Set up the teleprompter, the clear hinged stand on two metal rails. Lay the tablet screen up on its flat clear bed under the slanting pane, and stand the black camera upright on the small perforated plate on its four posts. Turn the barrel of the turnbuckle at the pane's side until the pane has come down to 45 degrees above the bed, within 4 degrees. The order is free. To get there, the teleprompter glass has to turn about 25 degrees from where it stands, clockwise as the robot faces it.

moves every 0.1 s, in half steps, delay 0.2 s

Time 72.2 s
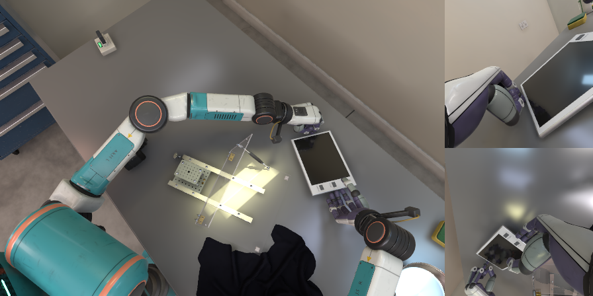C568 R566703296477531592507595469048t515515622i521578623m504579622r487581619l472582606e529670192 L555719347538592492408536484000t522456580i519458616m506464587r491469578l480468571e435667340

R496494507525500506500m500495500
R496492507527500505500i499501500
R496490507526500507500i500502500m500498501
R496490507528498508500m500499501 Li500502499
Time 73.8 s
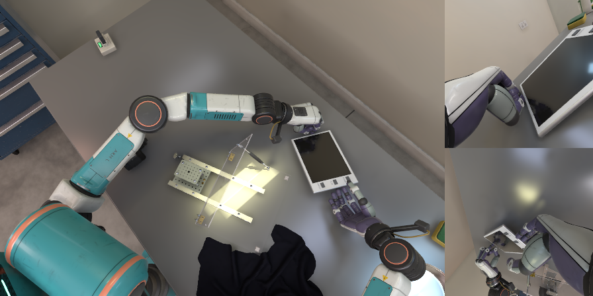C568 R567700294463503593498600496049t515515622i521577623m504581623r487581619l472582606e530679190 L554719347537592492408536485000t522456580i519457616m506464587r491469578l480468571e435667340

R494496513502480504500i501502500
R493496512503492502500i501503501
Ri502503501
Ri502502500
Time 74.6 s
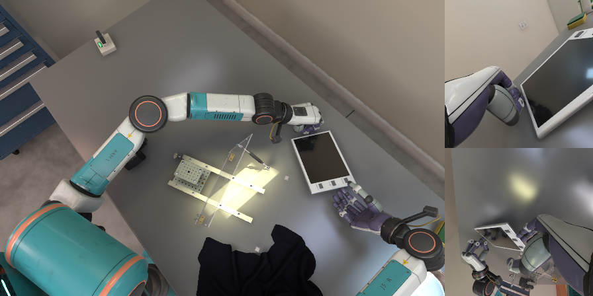C568 R568700294443502582495600494051t515515622i520582623m504580623r487581619l472582606e530679206 L554719347537592492408536485000t522456580i519458616m506464587r491469578l480468571e435667340

R494480513518502504500i503497501
R493476515523502505500
R491474515527502505500 Li500502499
R491476515529502506500
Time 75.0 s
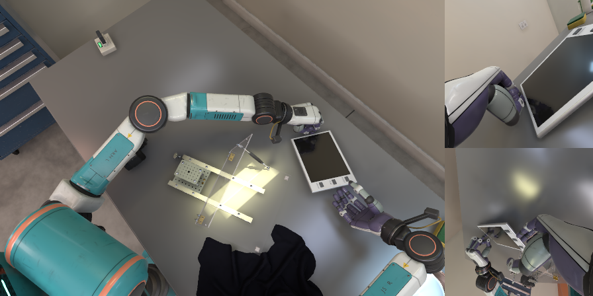C568 R568699294444498583494600498050t515515622i520581623m504580623r487581619l472582606e530680204 L554719347537592492408536485000t522456580i519457616m506464587r491469578l480468571e435667340

R493476515530504504500i501506500 Li500503499
R493478515529504502500i501509500
R492478514528502501500i501511499e498516485
R492480514528504501500i501512499e499514483
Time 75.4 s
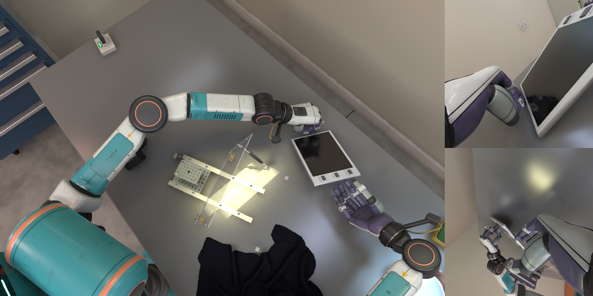C568 R567692295447479582491598519046t515515622i522572623m504580623r487581619l472582606e530684199 L554719347538592492408536485000t522456580i519457616m506464587r491469578l480468571e435667340

R493484512524504498500i500513499
R495492509513502498500i500513500 Li500502499
Ri500514500
R497500505i500514500 Li499501499
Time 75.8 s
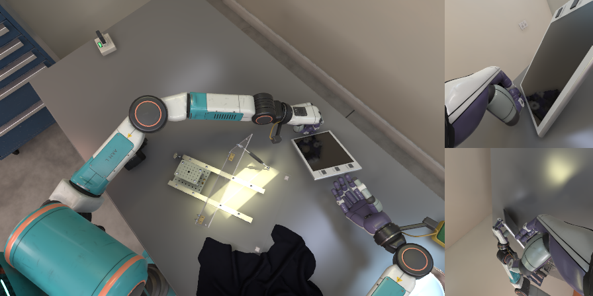C568 R566688297450464578493592538047t515515622i522575622m504580623r487581619l472582606e530687195 L554719347537592492408536485000t522456580i519458616m506464587r491469578l480468571e435667340

Ri500514500 Li499501499
R496502507501502498500i500514500 Li499500499
R491502506504514490500i501515499
R485504505505526484500 Li499501500
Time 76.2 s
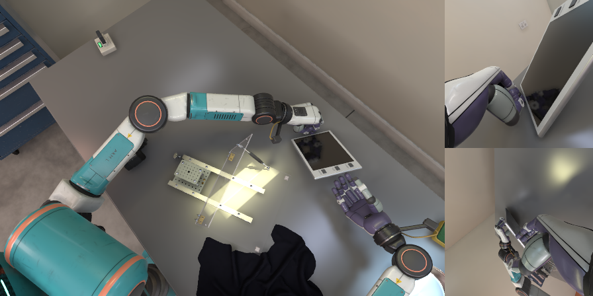C568 R566687297450463578493592539048t515515622i521577623m504580623r487581619l472582606e530687194 L554719347537592492408536485000t522456580i519457616m506464587r491469578l480468571e435667340

R482504506503530483500i501516498 Li499500500
R482504506502530485500i501516499 Li499502499
R483504508503530488500i501516499 Li500502499
R485504509501530491500 Li500503499
